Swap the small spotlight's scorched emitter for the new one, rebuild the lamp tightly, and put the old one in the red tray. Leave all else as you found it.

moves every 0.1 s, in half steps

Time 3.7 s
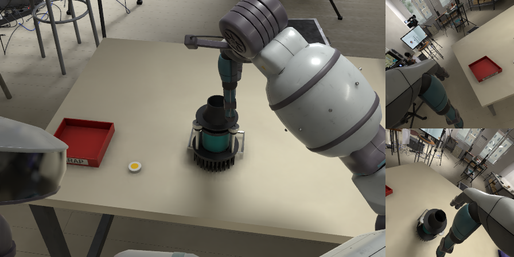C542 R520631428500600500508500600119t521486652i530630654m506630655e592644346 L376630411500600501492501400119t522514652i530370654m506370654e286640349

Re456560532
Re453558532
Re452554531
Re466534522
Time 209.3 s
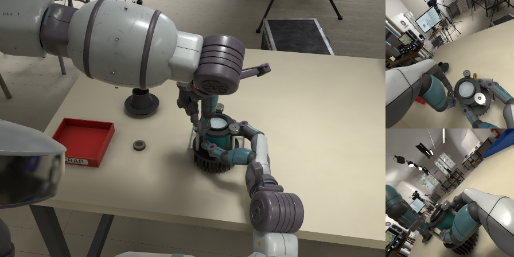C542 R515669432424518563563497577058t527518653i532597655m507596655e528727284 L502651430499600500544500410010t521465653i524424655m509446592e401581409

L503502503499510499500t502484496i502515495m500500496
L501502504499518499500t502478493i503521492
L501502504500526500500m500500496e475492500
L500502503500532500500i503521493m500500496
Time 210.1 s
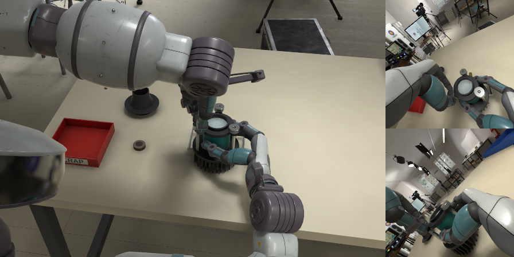C542 R515669432424518563563497577058t527518653i532597655m507596655e528727284 L502651430499600501529501404006t522463653i525426655m509446583e396580409

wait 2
L503502503t501483495i502518494m500499498
Lt500493498i500507498m500499500
Lt500501500i501500500m500500501
Li501500500
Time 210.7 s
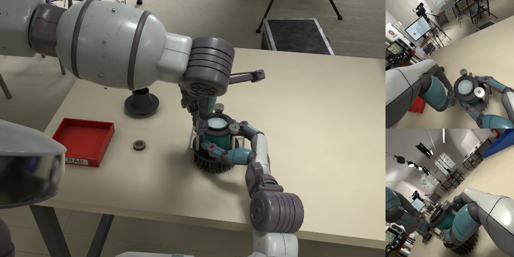C542 R515669432424518563563497577058t527518653i532597655m507596655e528727284 L502651430499600501529501404009t522464653i525424655m509445581e396580409

Li501500500
L503500503t500501500i500500499
L501494504t500502500i499498500
L501488504t500506500i499493500m500501503
L500482503i498491499m500501507e500480494
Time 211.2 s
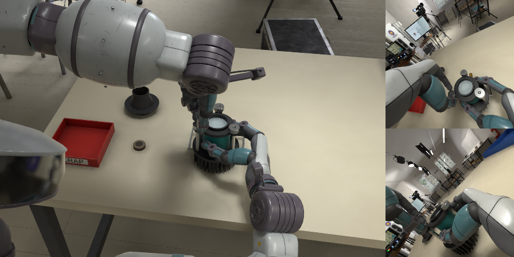C542 R515669432424518563563497577058t527518653i532597655m507596655e528727284 L502650430499600501529501404013t522467653i524421655m509446582e396580409

L501478501t500502500i499494499m500500508e500480494
L503484503t500499500i499498500m499499507
Lm499499505
hold
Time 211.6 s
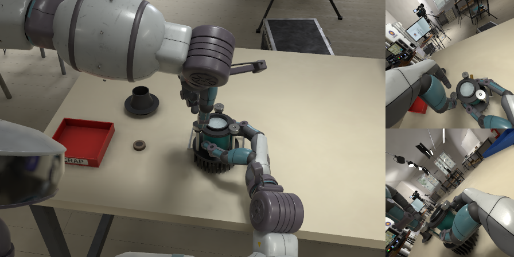C542 R515669432424518563563497577058t527518653i532597655m507596655e528727283 L502646430499600501529501404018t522469653i523415655m508446591e396577408

L500504503
hold
Lt500501500i499498500m500500501
Lt499510502i500487502m500499514
Lt499526502i502472502m499488538
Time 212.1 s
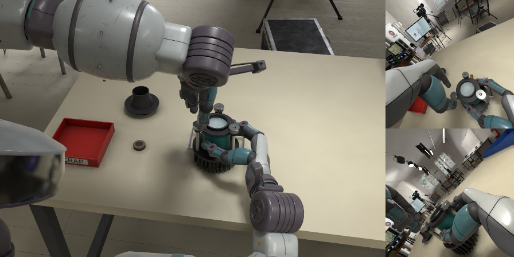C542 R515669432424518563563497577058t527518653i532597655m507596655e528727283 L502646430499600501529501404028t521475654i523406657m508446602e396577408

Lt500534500i505464499m497454555
Lt501533497i505474497m498429544
Lt501521496i505484496m499449521
Lm500472502
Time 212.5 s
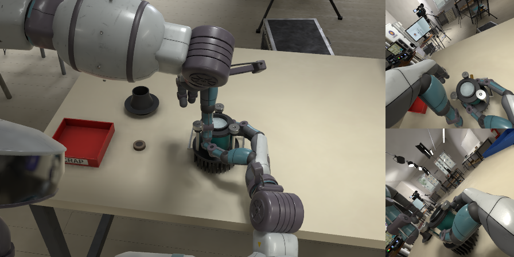C542 R515669432424518563563497577058t527518653i532597655m507596655e528727283 L502646430499600500529501404114t522512652i529373654m506380655e396577408

Lm500487499
hold
hold
hold
L499488507t500490502i500508502m500504500
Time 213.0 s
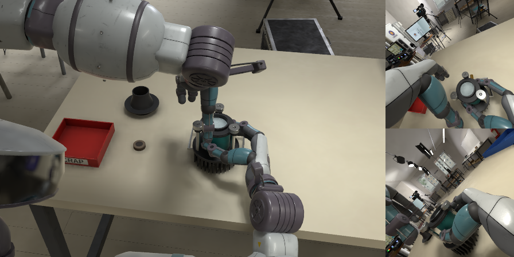C542 R515669432424518563563497577058t527518653i532597655m507596655e528727283 L502646430499600501529501404119t522513651i530371653m506370654e396577408

L494476514500502500500t500487502i500512502m500508500
L483476531500504500500t500485501i500513501m500510500
L472488548500508500500t499488500i500511500m500510500
L457502565499510499500t499489500i500510500m500510500e445502501
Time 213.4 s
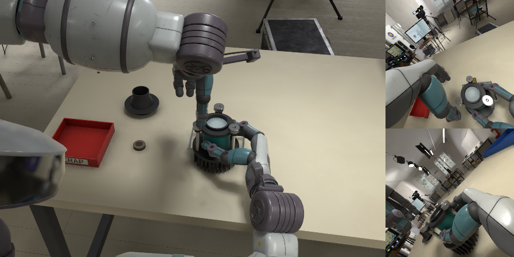C542 R515669432424518563563497577058t527518653i532597655m507596655e528727284 L498642435499600501526501403093t522497653i530386655m506381654e391576408

L450514575499512499500t500492500i500510500m500511500
L444524583500512500500t500492500i500510500m500511500
L442530589500514500500i500504500m500511500
L440536590499514499500t500496500i500504500m500505500e434528501
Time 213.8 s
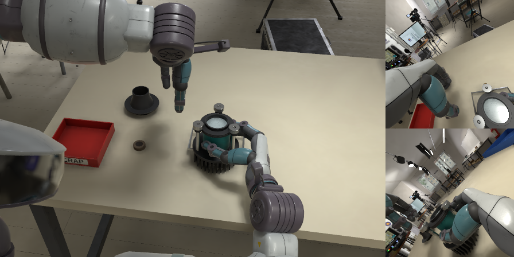C542 R515669432424518563563497577058t527518653i532597655m507596655e528727283 L487646450499600500517500402070t521487653i530398655m506395654e378580409

L439538589499514499500m500505500e438530500
L440538587501514499500t500496500i500503500m500501500e442528498
L444540586501514499500t500501500i500501500m500501500e448530498
L446536582501512499500t500498500i500502500m500501500
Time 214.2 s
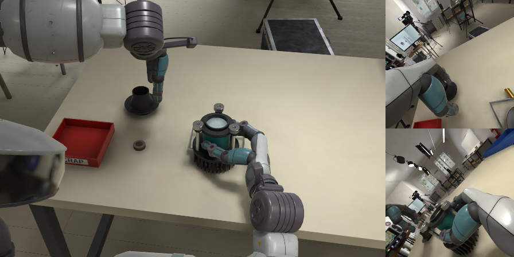C542 R515669432424518563563497577058t527518653i532597655m507596655e528726283 L475652468500600500507500400064t521484653i530400655m506398654e367585409

L452540573500512500500t500501500i500499500
L459534563501510499500i500499500
L466528554501508499500m500501500
L473522541501506499500
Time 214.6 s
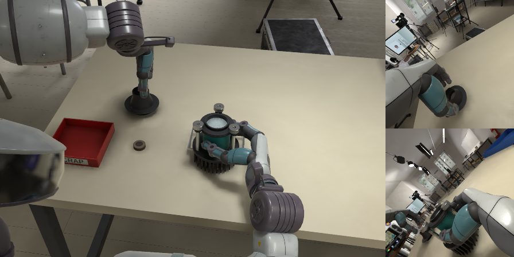C542 R515669432424518563563497577058t527518653i532597655m507596655e528726283 L466659480500600500500500400064t521484653i530400655m506399654e360592408

L481516532500504500500e490506499
L490510518
hold
hold
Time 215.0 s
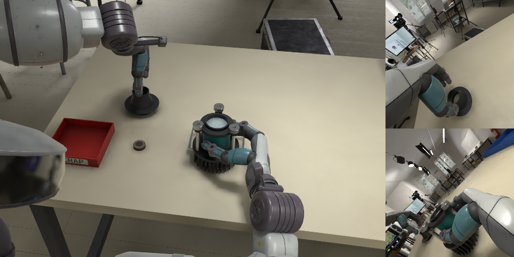C542 R515669432424518563563497577058t527518653i532597655m507596655e528727284 L463661484500600500498500400064t521485653i530400655m506400654e359593408

L503516503
L503530503
L503542503
L503540503t500498500i500502500m500502500
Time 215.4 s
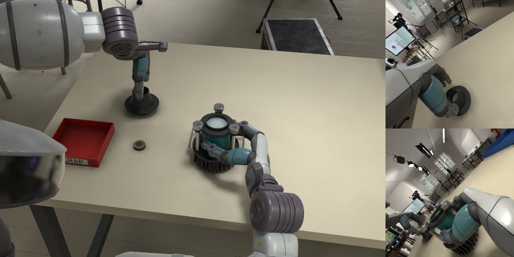C542 R515669432424518563563497577058t527518653i532597655m507596655e528727284 L464665484500600500498500400064t521485653i530400655m506400654e359595409

L501536501t500495500i500505500m500505500
L500526503t500491500i500508500m500508500e497508500
L500516503t500489500i500510500m500510500e500500500
Lt500489500i500511500m500511500
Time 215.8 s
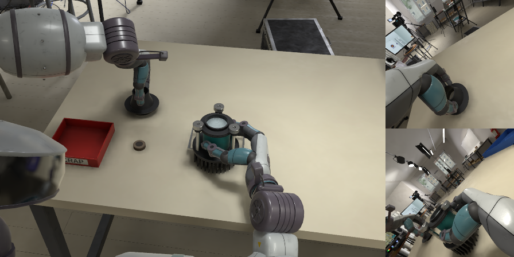C542 R515669432424518563563497577058t527518653i532597655m507596655e528727284 L464670484500600500498500400048t521476653i530408655m506408654e359597409

Lt500490500i500511500m500511500
Lt500501500i500502500m500499500
Lt501486497i500509497m500502498
Lt503470491i500518494m500507496
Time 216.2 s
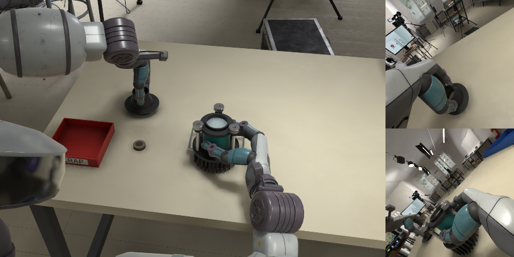C542 R515669432424518563563497577058t527518653i532597655m507596655e528727284 L464670484500600500498500400041t521474654i530413655m506412654e359597409

Lt503465489i500522493m500510496
Lt503474493i499518495m500508498
hold
hold
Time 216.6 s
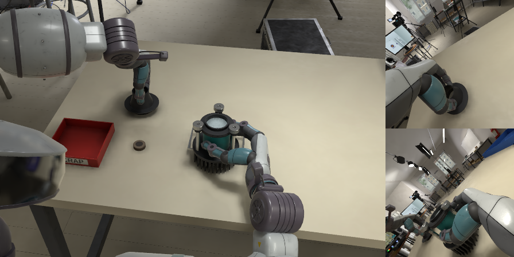C542 R515669432424518563563497577058t527518653i532597655m507596655e528727284 L464670484500600500498500400039t521472653i530413654m505412654e359597409

hold
L504486501500502500500
L506468497500504500500
L517450486500506500500
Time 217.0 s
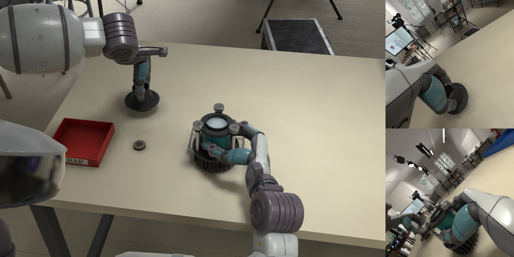C542 R515669432424518563563497577058t527518653i532597655m507596655e528727284 L464665483500600500496500400039t521472653i530413654m505412654e359596409

L528444472500508500500e504466496
L545438458499510499500e511458497
L555434445499512499500
L561436437499514501500
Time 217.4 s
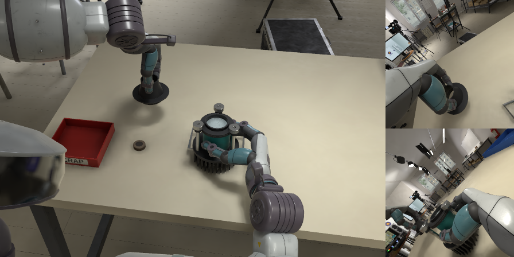C542 R515669432424518563563497577058t527518653i532597655m507596655e528727284 L473653473501600500489500401039t521472653i530413654m505412654e360589408

L567434434499514501500
L571438430499514501500t504471491i500520494m501510497e534458497
L572444425499514501500t503475493i500518495m501508497e540458497
L574448424500514500500e545460497
